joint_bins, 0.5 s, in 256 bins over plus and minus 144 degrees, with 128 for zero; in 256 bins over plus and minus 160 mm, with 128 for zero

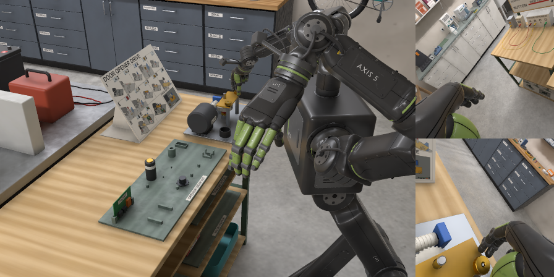R joints 47 125 -79 109 62 -49 91, 186 -688 123, 2 1 -100, 14 -99 -1, 34, tips 15 22 124, 24 71 125, 6 72 125, -10 41 61, -22 40 55. L joints 28 129 19 104 111 -102 54, 269 415 508, 0 1 -100, -77 -64 -1, 96, tips 15 12 123, 21 -106 124, 4 -106 125, -13 -107 122, -28 -104 102. Torso joints 450. Base. Camera 385 1085 939, -3 -86 -51, -100 5 -1

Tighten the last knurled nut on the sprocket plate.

128 131 122 122 159 152 71 87 128 129 128 128 128 128 128 128 128 128 128 129 127 129 128 128 128 128 128 128 128 128 255 128 128 128 128 128 128 128 128 128 128 128 128 128 128 128 127 128 128 128
